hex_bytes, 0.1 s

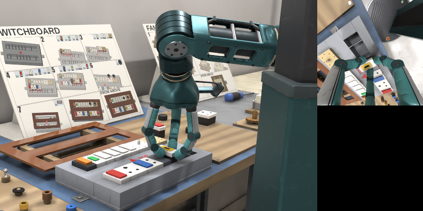R 37 288 824, -2 100 1, -16 1 -99, 22, tips 0 -19 151, 16 9 151, -17 10 151. Base. Camera 340, 1 23 97, 100 -4 0

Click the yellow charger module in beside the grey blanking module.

800800800800800800F35800800800800800800800800800800800800
